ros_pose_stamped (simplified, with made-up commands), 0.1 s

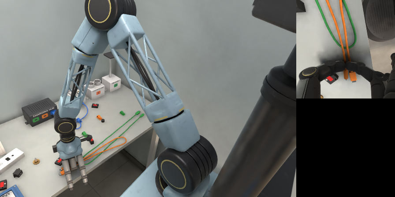R 540 84 11, -1 -1 -100, -91 40 0, 0, tips 0 -12 159, 30 119 162, 0 10 160, -30 118 163. Base. Camera -37 425 879, 43 -69 -58, -79 -60 12
pose: {position: {x: 0.5400, y: 0.0841, z: 0.0111}, orientation: {x: 0.546, y: -0.838, z: 0.000, w: 0.005}}
gripper: {position: 0.0000}
thumb: {thumb_x: 0.0000, thumb_y: -0.0123, thumb_z: 0.1588}
index: {index_x: 0.0303, index_y: 0.1188, index_z: 0.1616}
middle: {middle_x: 0.0000, middle_y: 0.0096, middle_z: 0.1603}
ring: {ring_x: -0.0303, ring_y: 0.1184, ring_z: 0.1626}
base: {forward: 0.0000, left: 0.0000, turn_left: 0.000}

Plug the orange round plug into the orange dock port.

pose: {position: {x: 0.5401, y: 0.0842, z: 0.0130}, orientation: {x: 0.546, y: -0.838, z: 0.000, w: 0.005}}
thumb: {thumb_x: 0.0000, thumb_y: 0.0015, thumb_z: 0.1485}
index: {index_x: 0.0303, index_y: 0.1108, index_z: 0.1675}
middle: {middle_x: 0.0000, middle_y: -0.0142, middle_z: 0.1442}
ring: {ring_x: -0.0303, ring_y: 0.1104, ring_z: 0.1686}
